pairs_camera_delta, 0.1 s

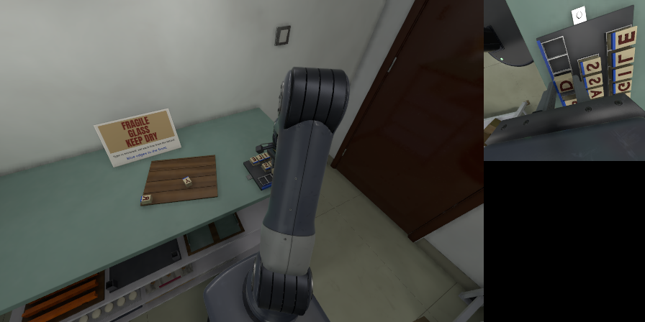R 148 40 805, 0 69 73, -45 -65 61, 34. Base. Head -26 47. Camera 1522, 0 -69 -73

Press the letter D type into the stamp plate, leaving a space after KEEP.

position x=+1 y=+8 z=+8 grip=-10 | base forward=+0 left=+0 turn_left=+0.0 | head pan=+0.2 tilt=+0.0
